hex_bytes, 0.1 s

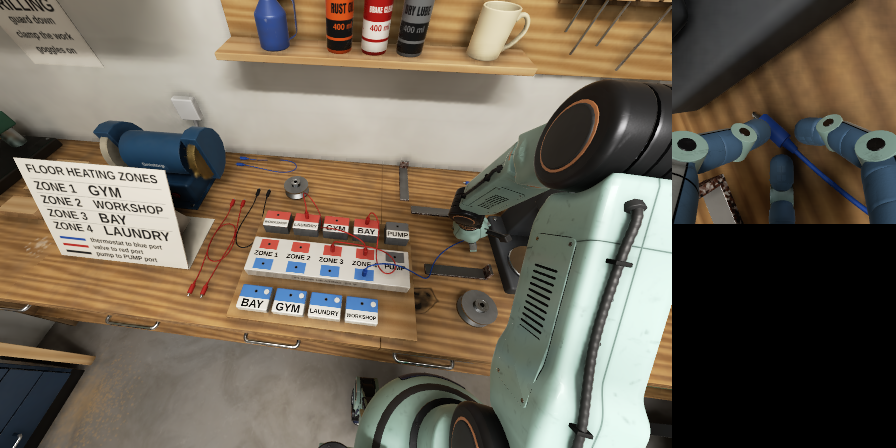R 441 658 411, 49 85 18, -79 52 -32, 22, tips 0 -20 146, 17 8 146, -17 7 146. Base. Camera 675, 0 82 58, 100 0 0

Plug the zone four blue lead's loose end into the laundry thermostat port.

800800800800800800EFD8008008007A47C67D38667BA7CC800800800
